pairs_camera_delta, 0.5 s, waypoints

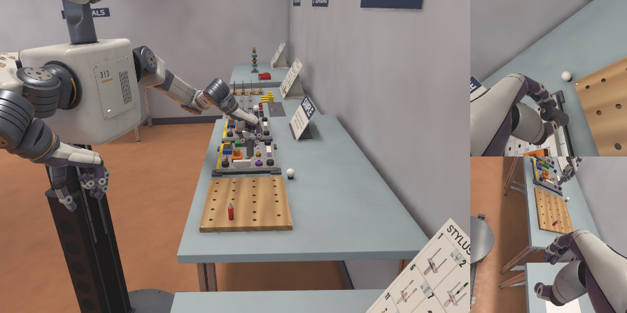R -300 82 710, 6 92 39, 54 -36 76, 39, tips 15 20 124, 24 74 126, 6 74 125, -10 40 66, -22 39 59. L 53 -49 1301, 6 92 39, -99 11 -11, 18, tips 15 -32 123, 23 -64 125, 6 -65 125, -10 -42 56, -22 -41 51. Base. Camera 589, -5 -92 -39

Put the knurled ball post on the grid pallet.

R: position x=+0 y=+0 z=+0 rotation rx=+0.0 ry=+0.0 rz=+0.1 thumb thumb_x=+0 thumb_y=+0 thumb_z=+0 index index_x=-1 index_y=+0 index_z=+0 middle middle_x=+0 middle_y=+1 middle_z=+0 ring ring_x=+0 ring_y=+0 ring_z=+0 little little_x=+0 little_y=+0 little_z=+0 | L: position x=+36 y=-61 z=+188 rotation rx=-1.5 ry=-25.9 rz=-12.0 grip=-15 thumb thumb_x=+3 thumb_y=-26 thumb_z=-10 index index_x=-2 index_y=+14 index_z=-4 middle middle_x=+0 middle_y=+13 middle_z=-5 ring ring_x=+0 ring_y=+0 ring_z=+0 little little_x=+1 little_y=+1 little_z=+1
